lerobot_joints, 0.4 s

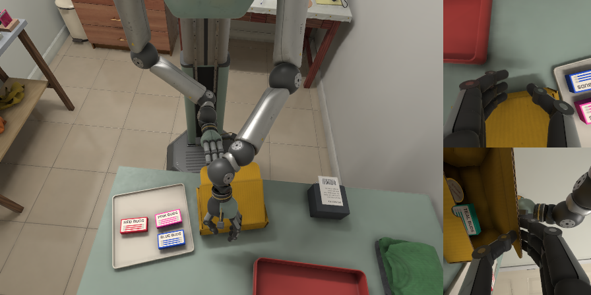R joints -3 5 -65 73 64 13 20, 480 5 169, 100 7 4, -4 -1 100, 0, tips 0 -8 144, 23 8 146, 0 8 147, -23 7 147. L joints 37 3 -50 58 -15 -62 139, 678 18 106, 47 4 -88, -19 -97 -15, 32, tips 0 26 145, 23 -23 146, 0 -24 146, -23 -24 146. Torso joints 923. Base. Camera 883 -53 942, -53 9 -84, 9 99 6
{"right_j1.pos": -2.9, "right_j2.pos": 4.7, "right_j3.pos": -65.1, "right_j4.pos": 73.1, "right_j5.pos": 64.1, "right_j6.pos": 13.2, "right_j7.pos": 20.4, "right_grip.pos": 0, "right_thumb_x.pos": 0.0, "right_thumb_y.pos": -8.2, "right_thumb_z.pos": 144.2, "right_index_x.pos": 23.0, "right_index_y.pos": 8.3, "right_index_z.pos": 146.4, "right_middle_x.pos": 0.0, "right_middle_y.pos": 7.7, "right_middle_z.pos": 146.7, "right_ring_x.pos": -23.0, "right_ring_y.pos": 7.2, "right_ring_z.pos": 147.4, "left_j1.pos": 36.9, "left_j2.pos": 2.7, "left_j3.pos": -49.6, "left_j4.pos": 57.9, "left_j5.pos": -15.2, "left_j6.pos": -62.4, "left_j7.pos": 138.6, "left_grip.pos": 25, "left_thumb_x.pos": 0.0, "left_thumb_y.pos": 25.7, "left_thumb_z.pos": 144.9, "left_index_x.pos": 23.0, "left_index_y.pos": -23.5, "left_index_z.pos": 146.2, "left_middle_x.pos": 0.0, "left_middle_y.pos": -23.8, "left_middle_z.pos": 146.1, "left_ring_x.pos": -23.0, "left_ring_y.pos": -24.2, "left_ring_z.pos": 146.4, "t1.pos": 923.0, "forward.pos": 0.0, "left.pos": 0.0, "turn_left.pos": 0.0}

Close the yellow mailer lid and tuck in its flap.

{"right_j1.pos": -2.9, "right_j2.pos": 4.6, "right_j3.pos": -65.1, "right_j4.pos": 73.1, "right_j5.pos": 64.1, "right_j6.pos": 13.3, "right_j7.pos": 20.5, "right_grip.pos": 0, "right_thumb_x.pos": 0.0, "right_thumb_y.pos": 1.6, "right_thumb_z.pos": 139.2, "right_index_x.pos": 23.0, "right_index_y.pos": 4.4, "right_index_z.pos": 145.0, "right_middle_x.pos": 0.0, "right_middle_y.pos": 0.7, "right_middle_z.pos": 143.1, "right_ring_x.pos": -23.0, "right_ring_y.pos": -5.8, "right_ring_z.pos": 140.4, "left_j1.pos": 37.5, "left_j2.pos": 1.8, "left_j3.pos": -50.5, "left_j4.pos": 53.4, "left_j5.pos": -13.4, "left_j6.pos": -59.2, "left_j7.pos": 137.9, "left_grip.pos": 36, "left_thumb_x.pos": 0.0, "left_thumb_y.pos": 32.7, "left_thumb_z.pos": 144.9, "left_index_x.pos": 23.0, "left_index_y.pos": -30.5, "left_index_z.pos": 146.2, "left_middle_x.pos": 0.0, "left_middle_y.pos": -30.8, "left_middle_z.pos": 146.1, "left_ring_x.pos": -23.0, "left_ring_y.pos": -30.2, "left_ring_z.pos": 146.4, "t1.pos": 922.9, "forward.pos": 0.0, "left.pos": 0.0, "turn_left.pos": 0.0}
